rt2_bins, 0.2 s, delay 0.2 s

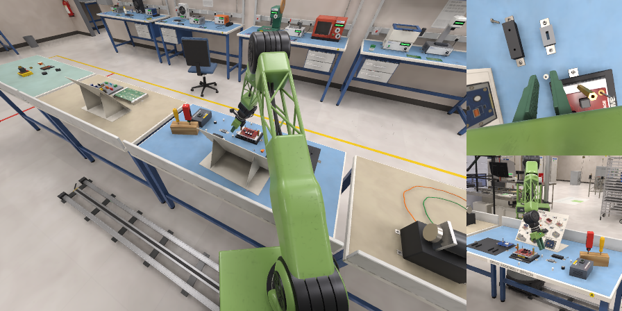R 988 119 55, 22 36 -91, 84 -54 -1, 22. Base. Camera 20 189 852, 67 -5 -74, -8 -100 0

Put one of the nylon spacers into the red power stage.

0 128 128 127 128 128 128 202 128 128 128
